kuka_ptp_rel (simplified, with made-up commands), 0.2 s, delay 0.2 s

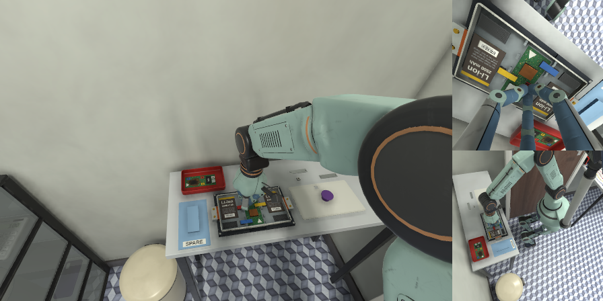R joints -22 19 102 -6 49 -81, 431 180 836, -1 0 -100, -29 96 0, 0, tips 0 -7 147, 7 4 147, -7 4 147. Torso joints 134. Base. Camera 69 217 1390, 73 6 -68, 8 -100 0

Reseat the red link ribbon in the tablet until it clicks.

PTP_REL {A1 -0.02, A2 0.25, A3 0.04, A4 -0.03, A5 -0.28, A6 0.06}
GRIP(0.3)
